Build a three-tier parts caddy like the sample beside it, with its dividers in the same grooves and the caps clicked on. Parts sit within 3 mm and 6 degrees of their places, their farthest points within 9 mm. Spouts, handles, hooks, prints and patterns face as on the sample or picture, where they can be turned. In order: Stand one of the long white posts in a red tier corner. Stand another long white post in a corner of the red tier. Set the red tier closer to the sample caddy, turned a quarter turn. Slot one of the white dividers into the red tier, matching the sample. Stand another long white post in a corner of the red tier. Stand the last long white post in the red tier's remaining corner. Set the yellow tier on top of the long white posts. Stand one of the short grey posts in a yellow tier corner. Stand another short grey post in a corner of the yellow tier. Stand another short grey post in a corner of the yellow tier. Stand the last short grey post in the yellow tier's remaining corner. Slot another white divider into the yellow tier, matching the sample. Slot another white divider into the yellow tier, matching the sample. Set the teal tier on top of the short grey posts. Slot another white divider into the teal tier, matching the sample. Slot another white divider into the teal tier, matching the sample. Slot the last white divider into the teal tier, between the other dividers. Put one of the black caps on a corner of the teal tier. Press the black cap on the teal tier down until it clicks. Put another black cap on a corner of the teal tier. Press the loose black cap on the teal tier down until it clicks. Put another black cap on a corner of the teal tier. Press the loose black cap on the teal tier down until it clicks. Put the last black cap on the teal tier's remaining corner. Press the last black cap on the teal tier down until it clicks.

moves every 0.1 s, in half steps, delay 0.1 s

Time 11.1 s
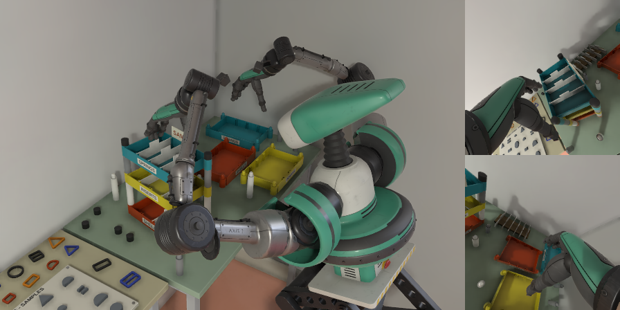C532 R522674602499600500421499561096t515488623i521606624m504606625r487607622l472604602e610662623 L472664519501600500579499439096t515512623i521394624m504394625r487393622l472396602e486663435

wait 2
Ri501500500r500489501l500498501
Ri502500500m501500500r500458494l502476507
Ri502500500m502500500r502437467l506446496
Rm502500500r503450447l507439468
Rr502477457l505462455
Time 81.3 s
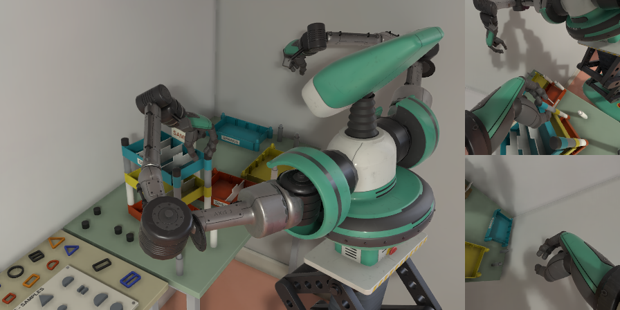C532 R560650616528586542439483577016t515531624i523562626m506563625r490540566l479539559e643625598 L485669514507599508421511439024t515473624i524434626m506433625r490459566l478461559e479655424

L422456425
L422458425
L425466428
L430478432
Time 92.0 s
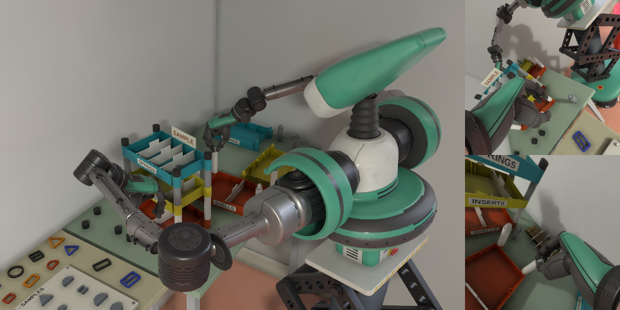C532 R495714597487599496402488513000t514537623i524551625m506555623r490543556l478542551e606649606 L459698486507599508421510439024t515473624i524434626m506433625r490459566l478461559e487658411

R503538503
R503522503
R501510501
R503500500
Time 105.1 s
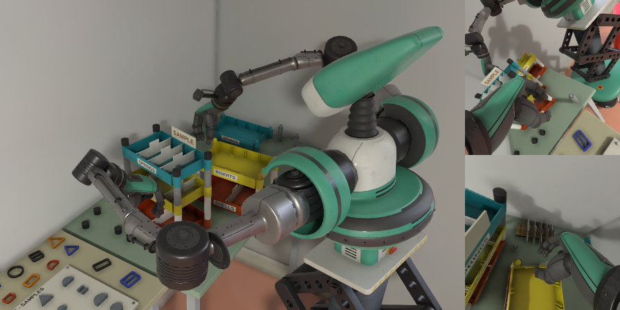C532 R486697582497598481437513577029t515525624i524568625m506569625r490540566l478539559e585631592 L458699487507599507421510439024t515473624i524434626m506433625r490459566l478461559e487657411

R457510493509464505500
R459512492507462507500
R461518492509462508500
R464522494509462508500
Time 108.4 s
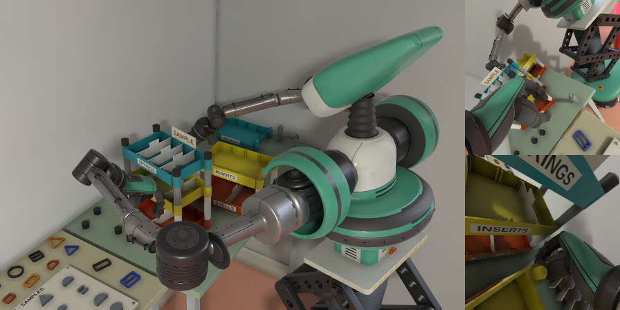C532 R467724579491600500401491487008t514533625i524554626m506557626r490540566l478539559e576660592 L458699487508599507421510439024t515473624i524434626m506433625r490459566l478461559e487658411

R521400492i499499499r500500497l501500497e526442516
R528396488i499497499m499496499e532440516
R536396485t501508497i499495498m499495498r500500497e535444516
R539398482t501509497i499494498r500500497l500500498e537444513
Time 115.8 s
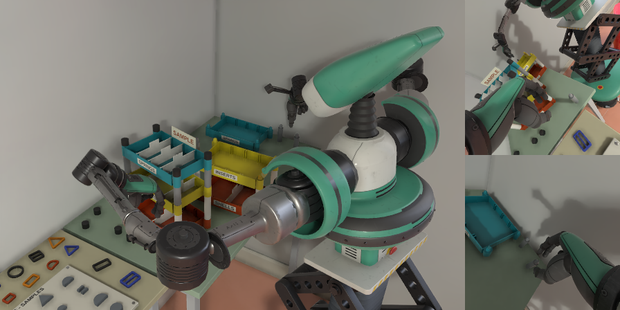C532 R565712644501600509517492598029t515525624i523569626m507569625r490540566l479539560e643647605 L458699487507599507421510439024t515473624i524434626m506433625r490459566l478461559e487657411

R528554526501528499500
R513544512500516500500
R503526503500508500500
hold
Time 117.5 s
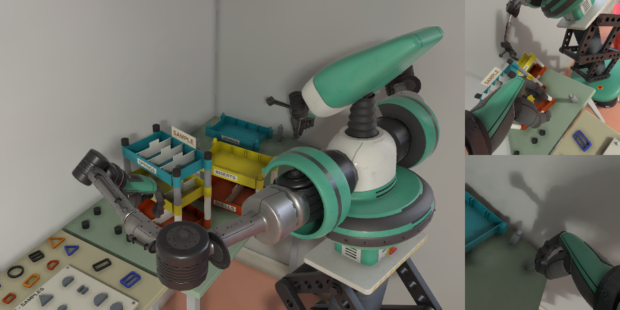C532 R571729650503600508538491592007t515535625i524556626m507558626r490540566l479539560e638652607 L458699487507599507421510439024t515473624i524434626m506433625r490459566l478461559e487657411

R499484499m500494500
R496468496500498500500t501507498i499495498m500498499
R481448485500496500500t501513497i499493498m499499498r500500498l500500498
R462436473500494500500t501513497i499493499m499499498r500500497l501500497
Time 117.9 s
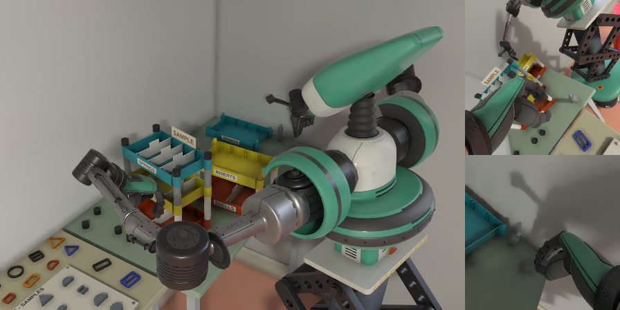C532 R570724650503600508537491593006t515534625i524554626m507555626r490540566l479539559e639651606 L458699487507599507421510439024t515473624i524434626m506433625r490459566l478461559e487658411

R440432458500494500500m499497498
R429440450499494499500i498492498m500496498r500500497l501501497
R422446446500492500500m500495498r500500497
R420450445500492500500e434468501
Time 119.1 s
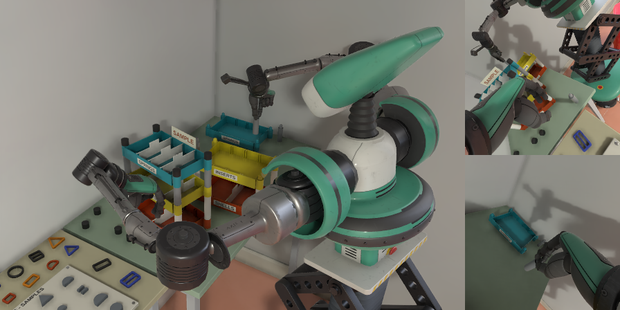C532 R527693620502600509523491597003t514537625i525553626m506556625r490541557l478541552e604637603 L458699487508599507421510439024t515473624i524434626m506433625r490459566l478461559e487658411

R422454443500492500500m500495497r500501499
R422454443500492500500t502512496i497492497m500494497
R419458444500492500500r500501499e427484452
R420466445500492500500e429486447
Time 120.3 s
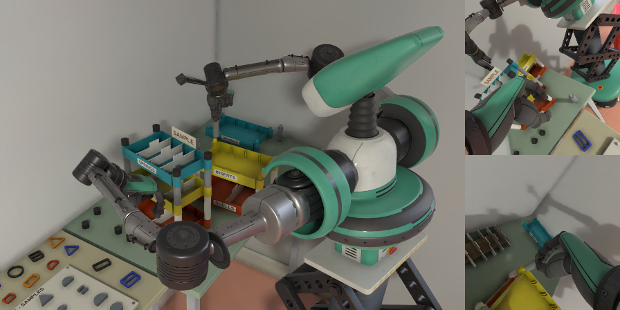C532 R496685597501600508512491599003t514537624i524553626m506556625r490543556l478542551e575635586 L458699487507599507421510439024t515473624i524434626m506433625r490459566l478461559e487657411

hold
hold
R499506499503500503500
R498512496504500507500
R500518497
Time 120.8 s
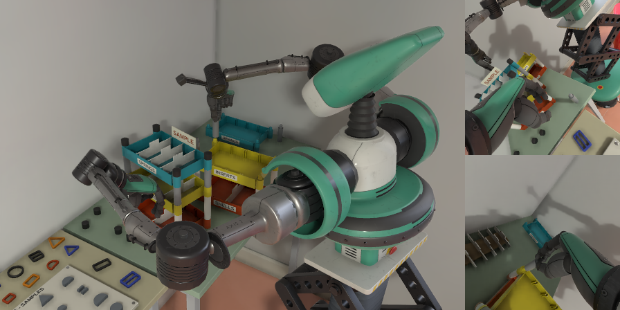C532 R495685597500600510512490599003t514537624i524553626m506556625r490543556l478542551e575635586 L458699487507599507421510439024t515473624i524434626m506433625r490459566l478461559e487657411

R501518499503500503500
R501520501
R500522500
R500526500
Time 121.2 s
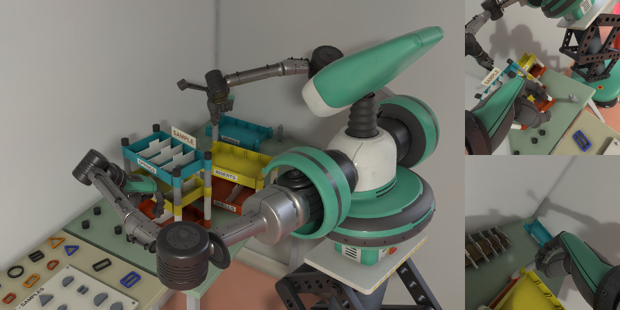C532 R495688597498599512513489599003t514537624i524553626m506556625r490543556l478542551e575636587 L458699487507599507421510439024t515473624i524434626m506433625r490459566l478461559e487657411

R500528500
R500530500
R500532500
R500540500
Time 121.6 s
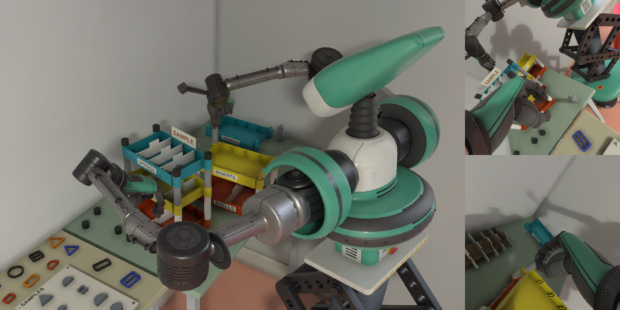C532 R495691597497599512513488598002t514537624i524553626m506556624r490543556l478542551e575638588 L458699486507599507421510439024t515473624i524434626m506433625r490459566l478461559e487657411

R499546501
R500548503
R500544503
R500532503
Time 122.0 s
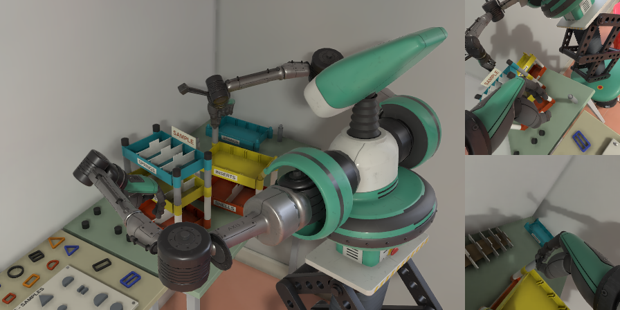C532 R495691597496599513513488598002t514538624i524553626m506556624r490543556l478542551e575638588 L459699486507599508421510439024t515473624i524434626m506433625r490459566l478461559e487657411

R500518503
R500508503
R500502503e500490497
R500500500e500494497
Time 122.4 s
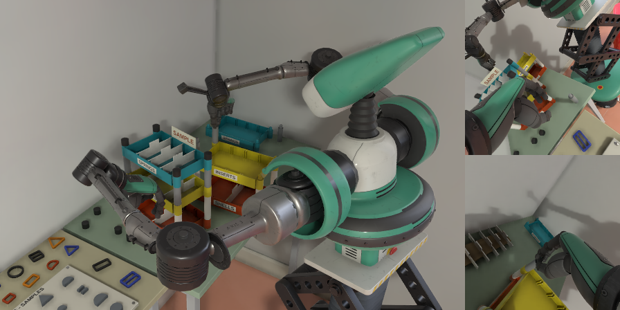C532 R495691597498599511513489599003t514537624i524553626m506556625r490543556l478542551e575638588 L458699487507599507421510439024t515473624i524434626m506433625r490459566l478461559e487658411

Re499498499
hold
R501502501
Rt501510497i499494498m500496498
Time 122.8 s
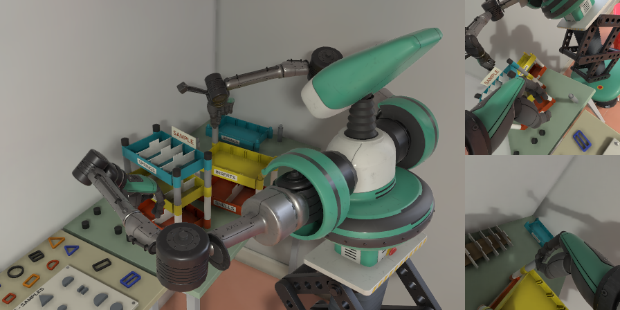C532 R495690597498599511512489599003t514537624i524553626m506556625r490543556l478542551e575637587 L458699487507599507421510439024t515473624i524434626m506433625r490459566l478461559e487658411

R501500501t500503499i500498499m500499499
R500498500t500499500i500501500m500501500
R499496501t500499500m500501500
R499492501t500498500i499502500m500502500
R500480500t500498500i500502500m500503500
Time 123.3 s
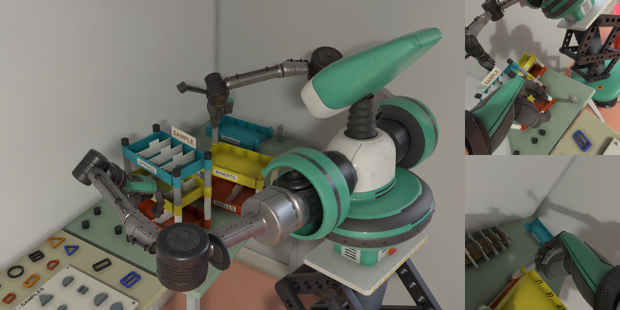C532 R495690597498599511512489599007t514535624i524555626m506557625r490543556l478542551e575637587 L458699487507599507421510439024t515473624i524434626m506433625r490459566l478461559e487658411

R503468500t500494500i500508500m500506500r500499501l500499501
R510462510500504500500t501490500i499516500m500511500r500497503
R521464522500510500500i499512499r500498506l501498505
R538480544499514499500l500499503
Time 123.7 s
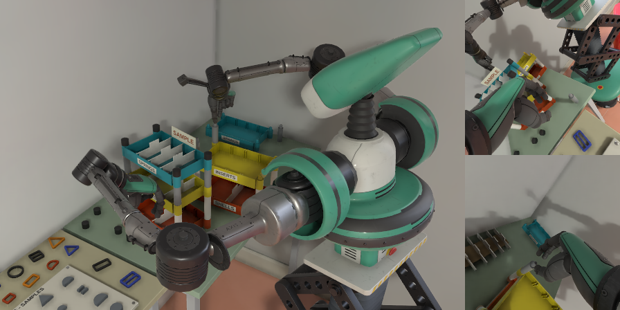C532 R497683599498599511515489598027t515526624i524568626m506567625r490540559l478540553e577635588 L458699487507599507421510439024t515473624i524434626m506433625r490459566l478461559e487658411

R552500562499518499500r500500503l501499506e541496530
R564522576499522499500r500500502e548506536
R568530577500524500500r500500502l501499504e548510536
R569542578499524499500i500499500r500500502e548520536
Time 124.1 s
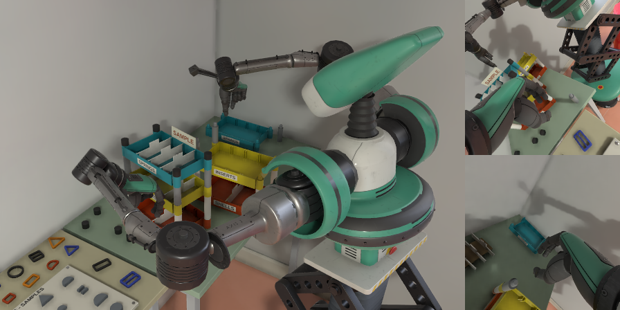C532 R507685611500599511527490596030t515524624i523570625m506569625r490540563l479539558e583634592 L458699487507599507421510439024t515473624i524434626m506433625r490459566l478461559e487657411

R568534580500524500500r500500502l500500501e549514532
R569542578499524499500r500500502e544522530
R568538577500524500500t500501500e543522527
R569538578499524499500e539520523
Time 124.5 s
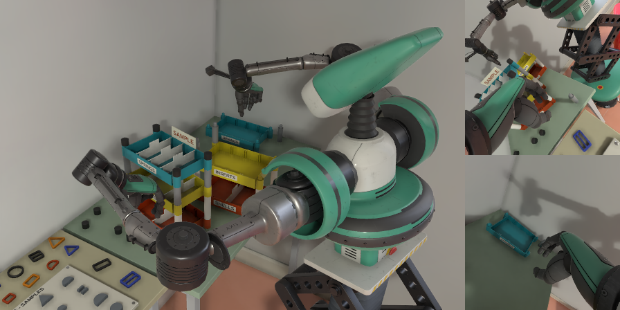C532 R521693627502600510543491590030t515524624i523569625m506569625r490540565l479539560e593638599 L458699487507599507421510439024t515473624i524434626m506433625r490459566l478461559e487658411

R569538578499524499500r500500501e539520520
R569536578500524500500e536518517
R569538578500524500500
R568538580500524500500
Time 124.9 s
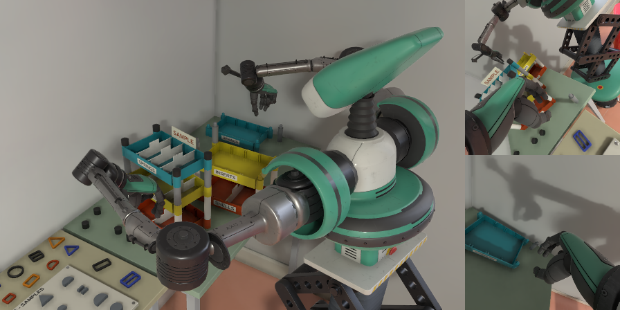C532 R537701645504600508559491580029t515525624i523569625m506569625r490540566l479539560e603643605 L458699487507599507421510439024t515473624i524434626m506433625r490459566l478461559e487658411

R569540578499524499500
R566542575499524499500
R564548573500524500500e507526507
R556558563501522499500e496528504
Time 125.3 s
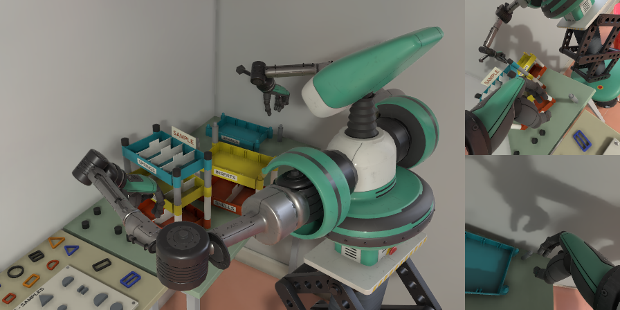C532 R551711660505600506572492569029t515525624i523569625m506569625r490540566l479539560e607649606 L458699487507599507421510439024t515473624i524434626m506433625r490459566l478461559e487658411

R544562549501520499500e492530500
R527556530500514500500
R512544514500508500500
R503524503
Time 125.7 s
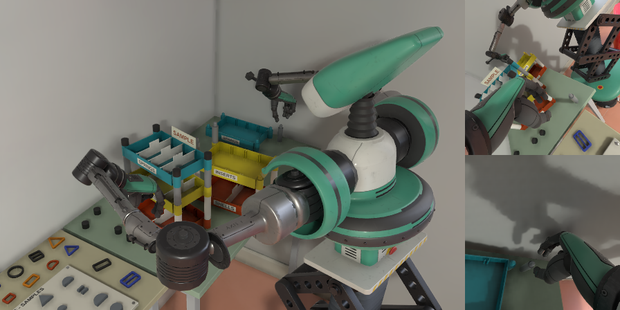C532 R557721667506600505579492561029t515525624i523569625m506569625r490540566l479539560e605654607 L458699487507599507421510439024t515473624i524434626m506433625r490459566l478461559e487658411

R500508500
hold
hold
R499514499t500505500i500496500m500496500
R499528499
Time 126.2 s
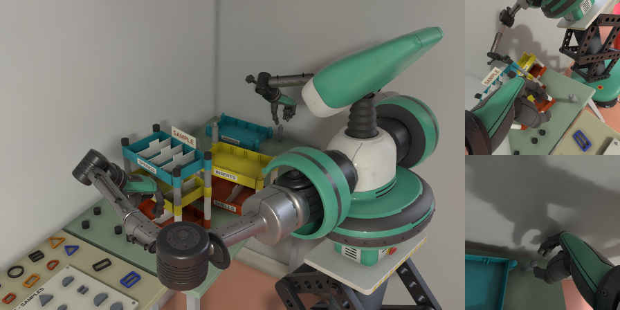C532 R557724667507600505579491561027t515526624i523568625m506569625r490540566l479539560e604656606 L458699487507599507421510439024t515473624i524434626m506433625r490459566l478461559e487658411

R499530499t500505500i500495500m500496500
R500520500t500504500i500495500m500496500
R500510500t500504500i500495500m500496500
Rt500504500i500495500m500496500
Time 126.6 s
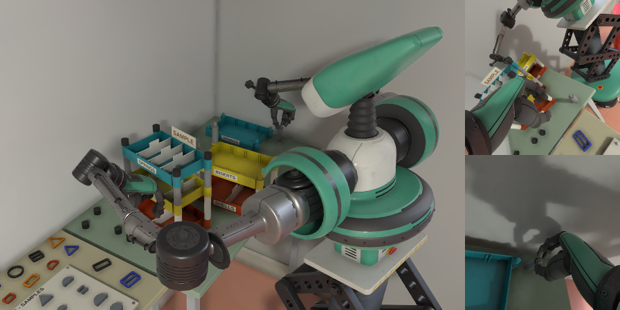C532 R557729667507600505579491561015t515532624i523561625m506563625r490540566l479539560e603658606 L458699487507599507421510439024t515473624i524434626m506433625r490459566l478461559e487658411

Rt500504500i500495500m500496500
Rt500504500i500495500m500496500
Rt500505500i500495500m500495500
R503496500t499500500i500499500m500495500
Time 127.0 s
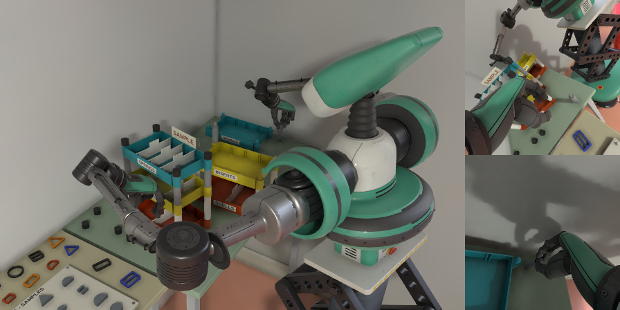C532 R557729667507600505579491561007t515535625i524556626m506558625r490540566l479539560e603658606 L458699487507599507421510439024t515473624i524434626m506433625r490459566l478461559e487658411

R501482499500498500500t500501499i500498499m500499500
R500466494500494500500t500507498i499497499m500499499r500500499
R495446473500486500500t501512496i499495498m500498498r500500497l500500497
R494436448500478500500t501510497l501500497e548452507
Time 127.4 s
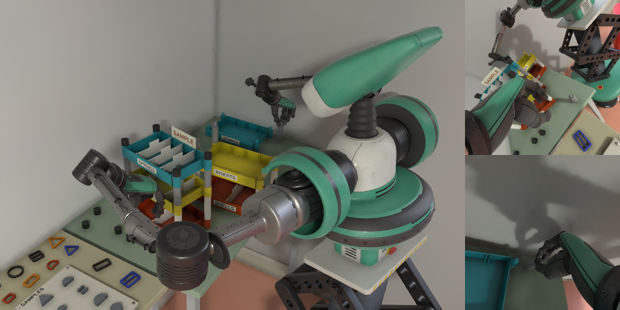C532 R557724666507600506577491563006t515536624i524556626m506558625r490540566l479539560e605657607 L458699487507599507421510439024t515473624i524434626m506433625r490459566l478461559e487658411

R490432425501474501500m500496498r500500497
R490438408500470500500t501509497i499495498r500500497l501501497
R488446401499470499500t501510497i499494498m499495498r500500497
R486450400499470499500t501511497r500500497l500500498
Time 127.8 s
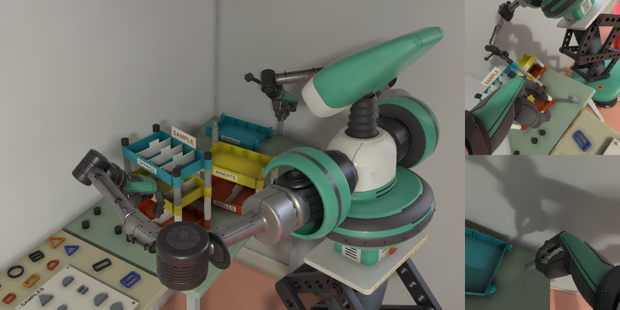C532 R554710648505600508562491578004t515537624i524555625m506558625r490540561l479540555e618646608 L458699487508599507421510439024t515473624i524434626m506433625r490459566l478461559e487658411

R485452399499470499500r500500497l500500498e525472496
R486452397499468499500m500495498l500500498e520474496
R486452397499470499500r500501498l500501498e514474494
R486452397499470499500e510478495
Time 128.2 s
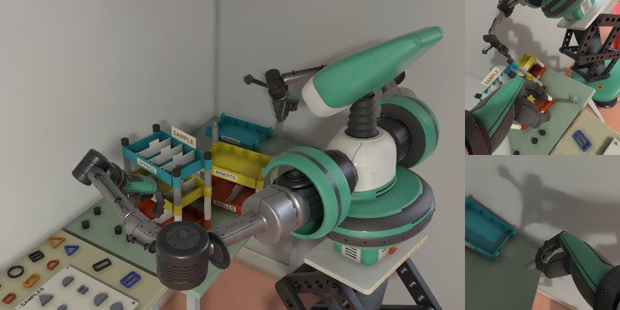C532 R552701630504600509546490588004t515538624i524555625m506557625r491540558l479540553e622642607 L458699487508599507421510439024t515473624i524434626m506433625r490459566l478461559e487658411

R485450399497470500500e500460489
R486450397497468500500r499501499l500501499e497446483
R486452397499468499500e488438478
R486452397499470499500e485432472
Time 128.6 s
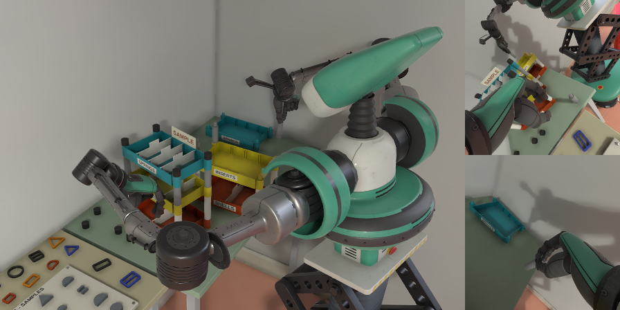C532 R549691607501600509523491597004t515538624i524555625m506557625r490541557l478541552e622632604 L458699487507599507421510439024t515473624i524434626m506433625r490459566l478461559e487658411

R485452399500470500500i498494498r500501499e483432468
R486452397500470500500e480442468
R486458397499470499500e479440464
R486466400499470499500e476446464
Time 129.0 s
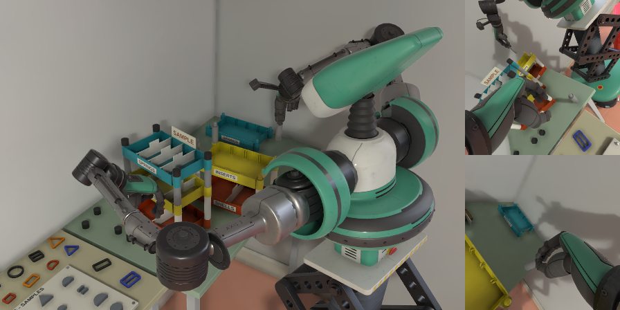C532 R546681587500599510502490599004t515538624i524555625m506557625r490542556l478542551e618619597 L458699487508599507421510439024t515473624i524434626m506433625r490459566l478461559e487658411

R487486414497474500500e474464473
R489508432497480500500
R493526461497488500500
R497532483499494499500
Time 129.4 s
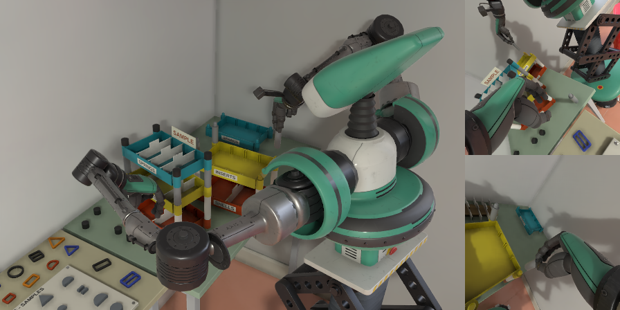C532 R544682573498600510488490599004t515538624i524555625m506557625r490542556l478542551e612614593 L458699487507599507421510439024t515473624i524434626m506433625r490459566l478461559e487658411

R500522497
R501508499
hold
hold
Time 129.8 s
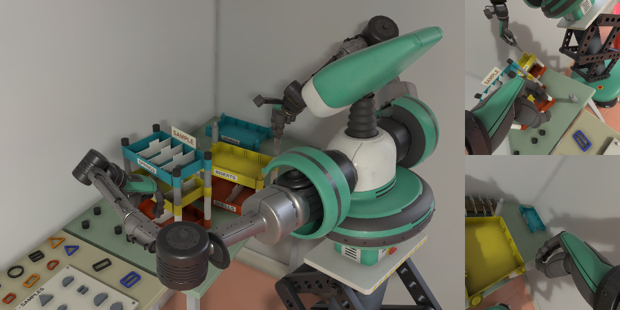C532 R544685572499600509487491599004t515538624i524555625m506557625r490542556l478542551e611615594 L458699487507599507421510439024t515473624i524434626m506433625r490459566l478461559e487658411

R500506497499500501500
R500514497497500503500
R500518497
R501520499
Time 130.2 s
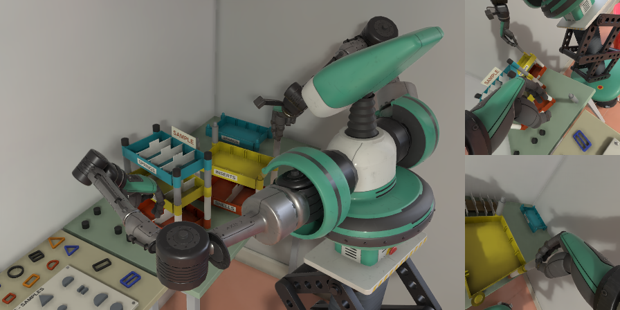C532 R544686572498600508487492599004t515538624i524555625m506557625r490542556l478542551e611616594 L458699487507599507421510439024t515473624i524434626m506433625r490459566l478461559e487658411

R501522499
R500522500
R500524500
R501524501
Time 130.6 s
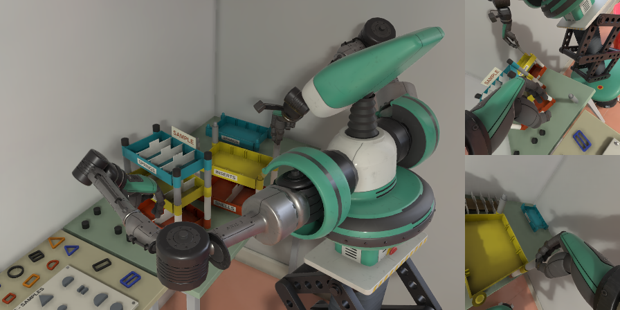C532 R543689571497600508487491599003t515538624i524555625m506557624r490542556l478542551e609617595 L458699486507599507421510439024t515473624i524434626m506433625r490459566l478461559e487658411

R501526501
R501526501
R503530500
R501534501
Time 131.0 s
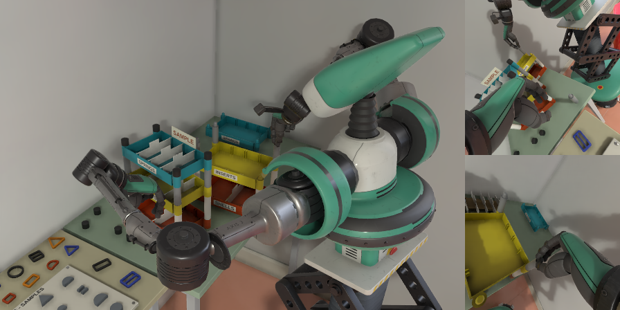C532 R544691571496600509487491599003t515538624i524555625m506557624r490542556l478542551e608618595 L458699486507599507421510439024t515473624i524434626m506433625r490459566l478461559e487658411

R501534501
hold
R500524503
R500512503e499500499
R500506503e501496496
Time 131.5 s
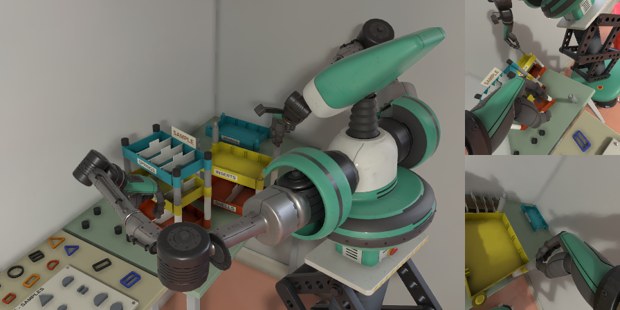C532 R544691571496600509487490599003t515539624i524555625m506558623r490542556l478542551e608618595 L458699486507599507421510439024t515473624i524434626m506433625r490459566l478461559e487658411

R500500500
R500500500
hold
hold
